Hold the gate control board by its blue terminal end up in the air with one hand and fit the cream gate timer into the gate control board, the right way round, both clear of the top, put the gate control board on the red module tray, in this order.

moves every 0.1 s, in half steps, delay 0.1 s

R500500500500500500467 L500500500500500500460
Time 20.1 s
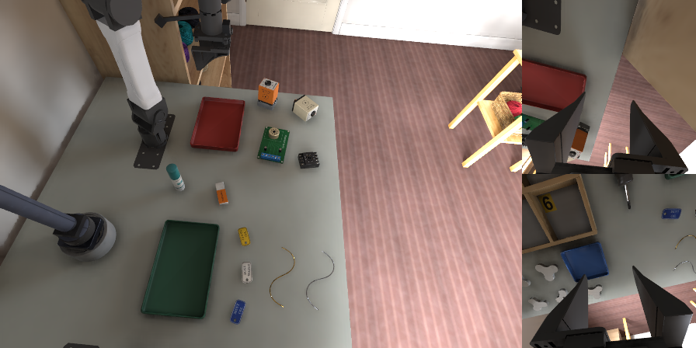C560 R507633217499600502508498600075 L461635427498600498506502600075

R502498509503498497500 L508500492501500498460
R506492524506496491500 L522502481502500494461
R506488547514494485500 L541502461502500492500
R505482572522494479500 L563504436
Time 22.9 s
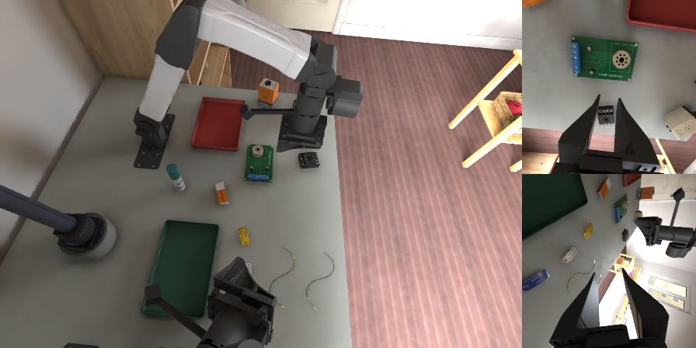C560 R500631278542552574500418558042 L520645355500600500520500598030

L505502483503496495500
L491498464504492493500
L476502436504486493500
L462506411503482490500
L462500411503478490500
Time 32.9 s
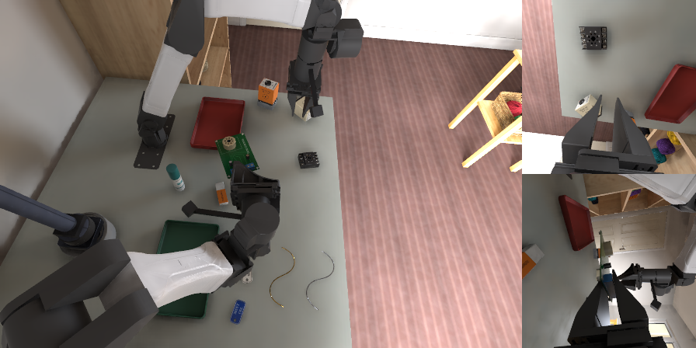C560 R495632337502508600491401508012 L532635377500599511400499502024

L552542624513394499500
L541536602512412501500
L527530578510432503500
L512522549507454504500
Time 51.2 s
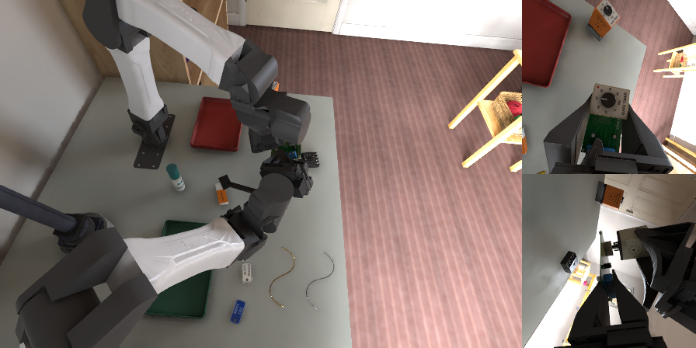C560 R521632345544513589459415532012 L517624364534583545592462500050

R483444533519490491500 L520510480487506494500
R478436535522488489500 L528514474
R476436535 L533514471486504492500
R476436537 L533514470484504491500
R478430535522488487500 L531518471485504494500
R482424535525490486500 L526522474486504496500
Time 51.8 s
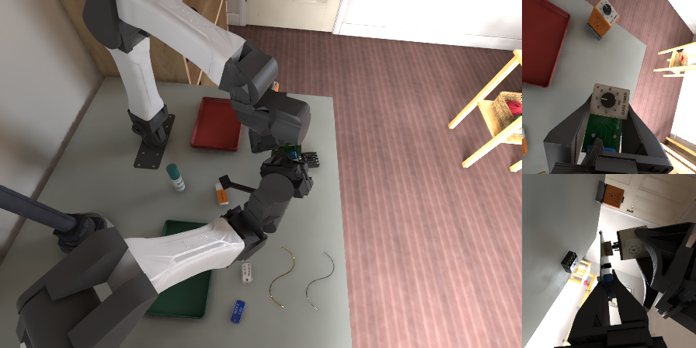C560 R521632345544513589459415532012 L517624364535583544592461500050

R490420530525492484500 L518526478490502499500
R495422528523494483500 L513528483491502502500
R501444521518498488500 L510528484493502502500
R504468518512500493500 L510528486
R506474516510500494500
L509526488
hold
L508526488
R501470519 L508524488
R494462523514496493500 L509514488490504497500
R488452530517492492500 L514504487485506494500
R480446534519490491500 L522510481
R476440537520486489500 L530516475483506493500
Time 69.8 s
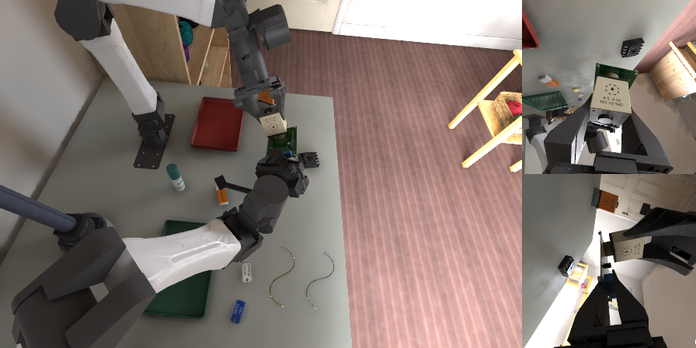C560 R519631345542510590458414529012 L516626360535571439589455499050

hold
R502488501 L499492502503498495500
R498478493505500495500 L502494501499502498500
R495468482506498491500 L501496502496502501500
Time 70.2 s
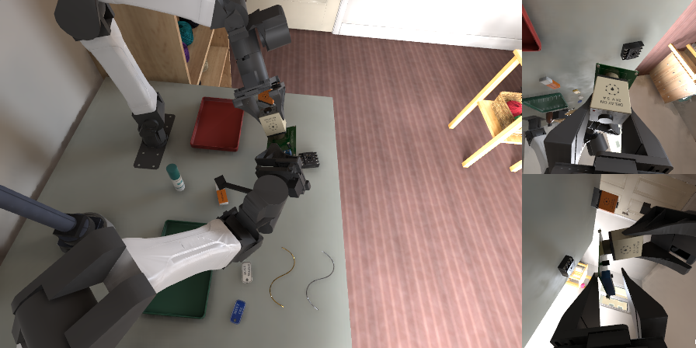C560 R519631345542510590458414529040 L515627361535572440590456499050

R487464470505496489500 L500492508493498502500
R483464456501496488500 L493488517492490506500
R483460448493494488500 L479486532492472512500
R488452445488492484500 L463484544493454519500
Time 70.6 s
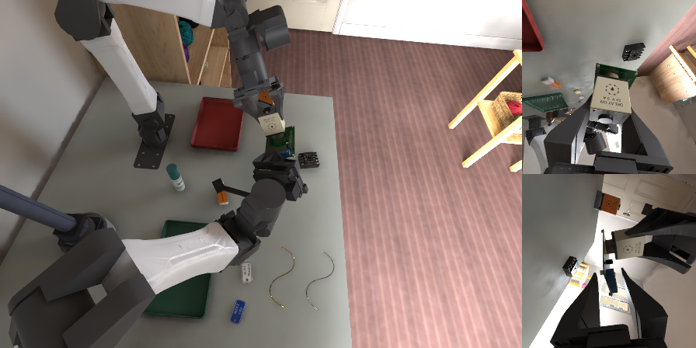C560 R517633343541511590458414530040 L515627362535573441590457501050

R497434449483490479500 L447476550491432527500
R500430454480488476500 L433468555489412532500
R490454452475486479500 L422470551486398538500
R481478449473486484500 L419478547482390543500
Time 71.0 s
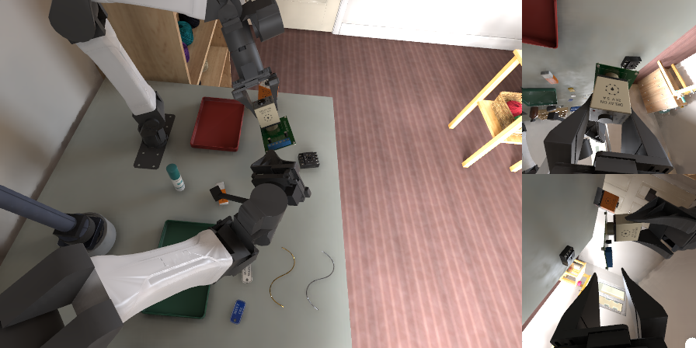C560 R517626336541512590451419533040 L510625368541574447591465523050

R475488448478488490500 L420488536480386542500
R470486449486490492500 L421494531480384542500
R466476449495494495500 L427492526483382539500
R466468456505496497500 L433490525484380535500
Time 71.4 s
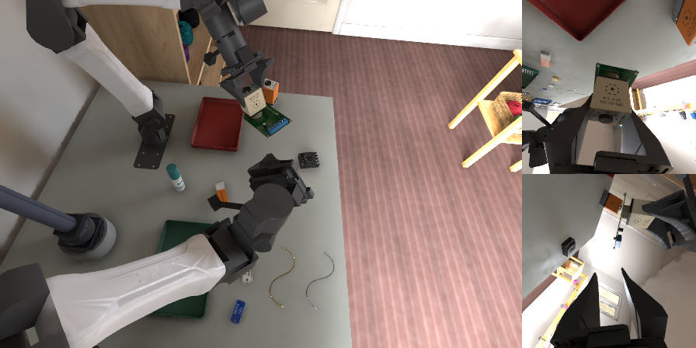C560 R516623331539518590445426538040 L502621373550578461578480559050

R465464460513498499500 L438492523487378532500
R467462462518500501500 L441496517488376530500
R467460462522502504500 L442504515489376526500
R468458464526502505500 L446512515491376525500
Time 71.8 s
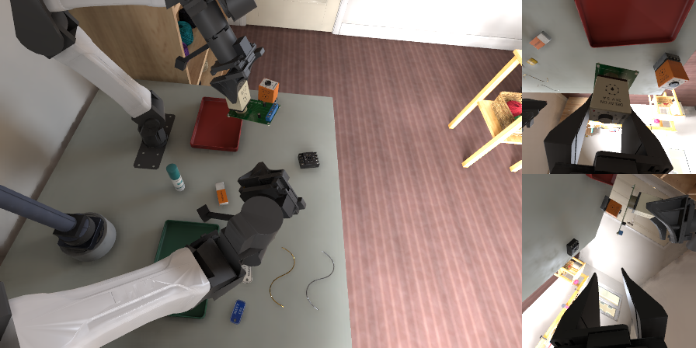C560 R511623325538519591445425538040 L493621376551585484535497594050

R470454467526502505500 L450524516493374527500
R473452470528504505500 L453536512495376528500
R476452473526504505500 L453544512497374526500
R478452475526502505500 L456546511498376524500
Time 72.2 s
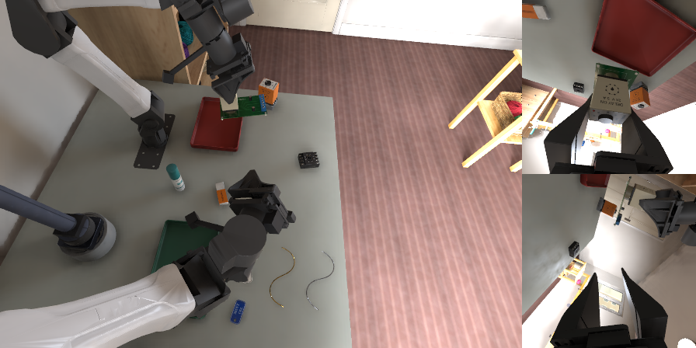C560 R507622320540514591450420534040 L487622377543590505483503599050

R483452477522502504500 L455546513501376521500
R487454478519500505500 L455542513504376516500
R489462480512500508500 L457542515507378512500
R493468481508500508500 L457544515508378510500
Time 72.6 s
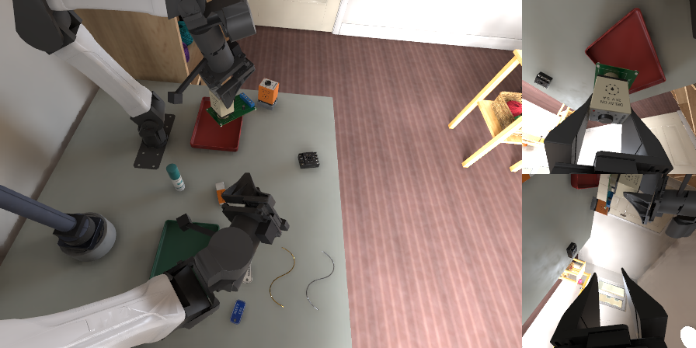C560 R505620318541510591455416529040 L482628378526594521435501576050

R497464487503498503500 L456542517510384509500
R503460490503498497500 L457538520511392507500
R504464493501498496500 L464530519511412505500
R506464493 L470522519511432505500
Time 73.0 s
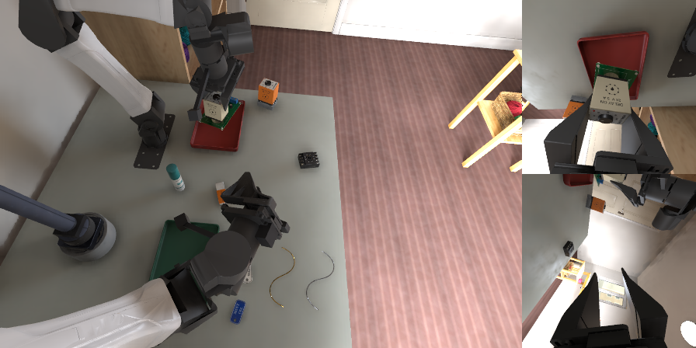C560 R505618316542508591456414528040 L478634379509595531406497535050

L477516515509454505500
hold
hold
R501466496
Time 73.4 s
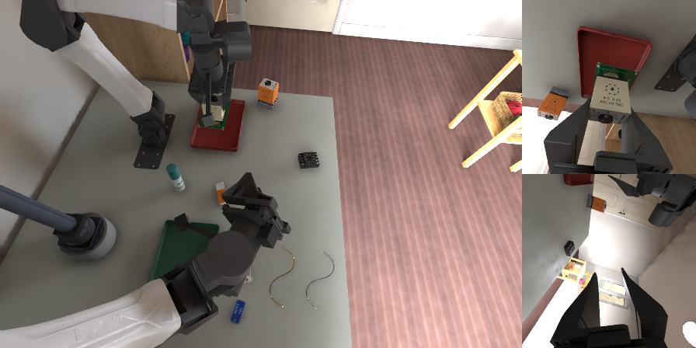C560 R506617316542509590457414528040 L476636380501594535401497510050

hold
hold
L498512508505496503500
L511520505508498500500
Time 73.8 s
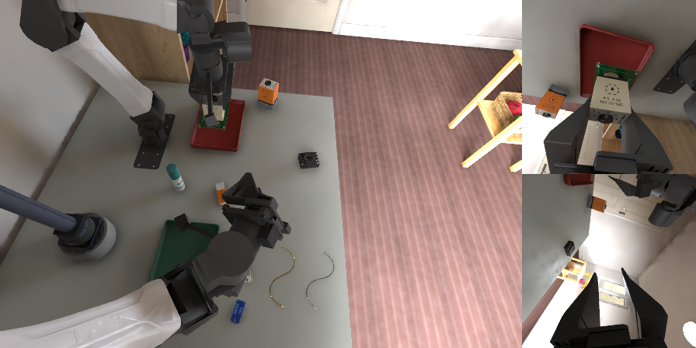C560 R506617316542509590457414528040 L476636380500594535400498507050

L518534503508500500500
L524546502510500501500
L526552503
L524552504509500496500
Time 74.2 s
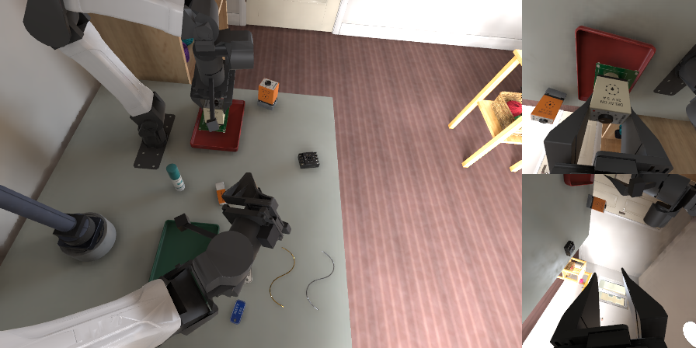C560 R506617316542509590457414528040 L476640380498593536400495508050

L519546507
L514538510508502494500
L512530509
L512522509
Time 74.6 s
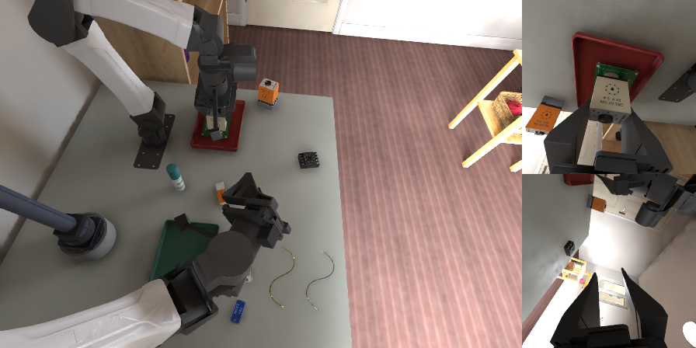C560 R506617316542509590457414528040 L477646380498593537400494508050

L510516509505502497500
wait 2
L506510510504500499526
L503508511506500500500
L501506511
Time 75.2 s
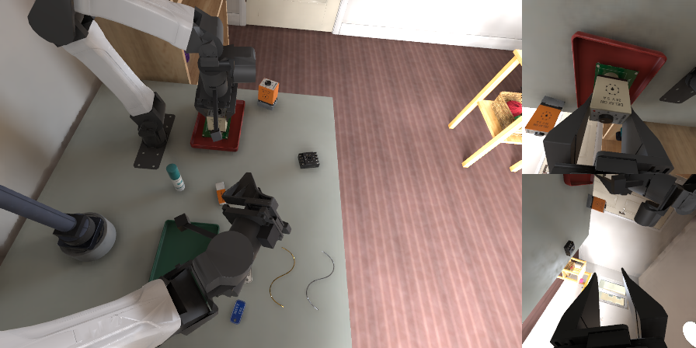C560 R506617316542509590457414528040 L477647380499593538400495508061

L499502510
L500484508504500499500
L500460508505500497500
L500436506503502495500
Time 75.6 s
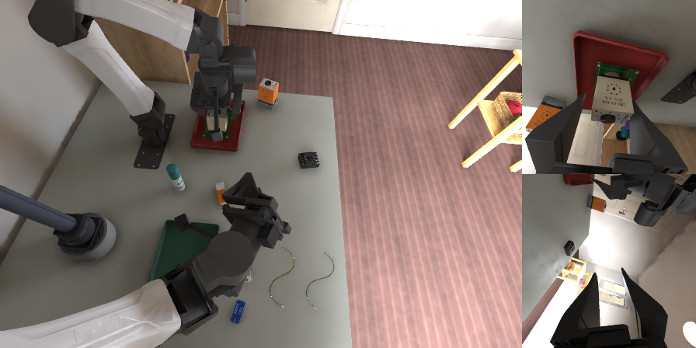C560 R506617316542509590457414528040 L478647381499592538400495508075

L503410505503504495500
L506398500499506498500
L506398493495510503500
L507400489495514505500
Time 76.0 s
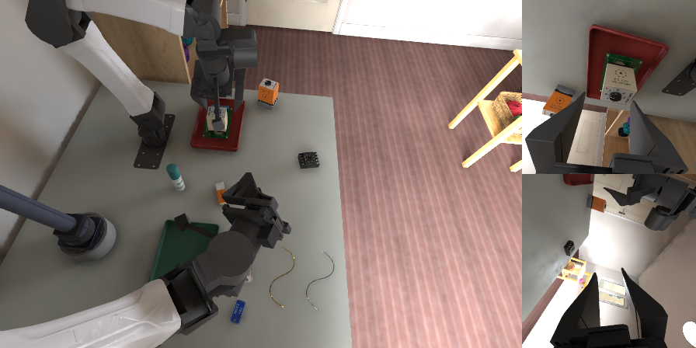C560 R506617316542509590457414528040 L481635381504592539400501509075

L506404487495518505500
L504422486495518505500
L497442487494516507500
L491466487
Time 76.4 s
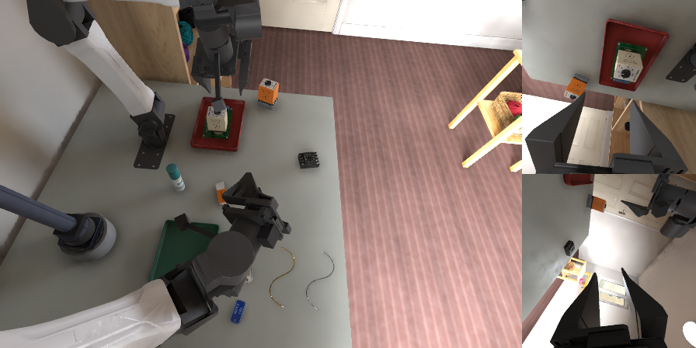C560 R506617316542509590457414528040 L485622380509592538401504513075

hold
L489494489495508509500
hold
hold
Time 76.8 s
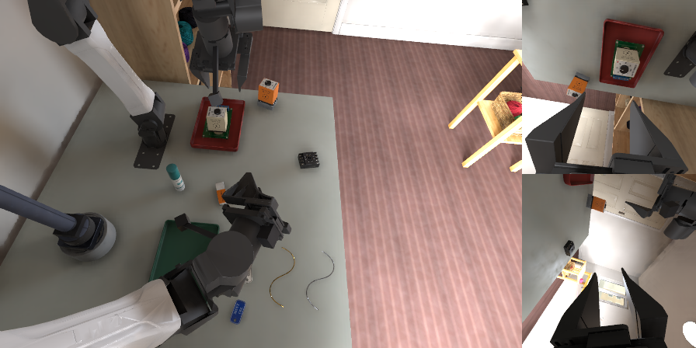C560 R506617316542509590457414528040 L484619380509592537401503516075

hold
hold
hold
hold
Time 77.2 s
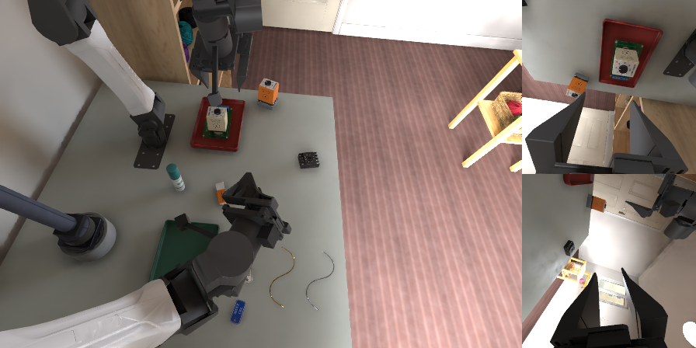C560 R506617316542509590457414528040 L484619380509592537401502517075

hold
hold
hold
hold
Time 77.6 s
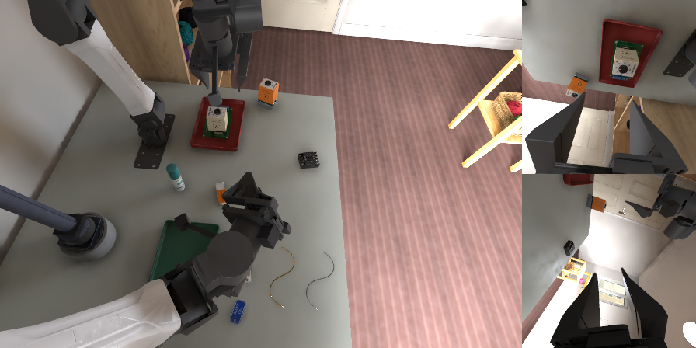C560 R506617316542509590457414528040 L484619380509592537401502517075

done
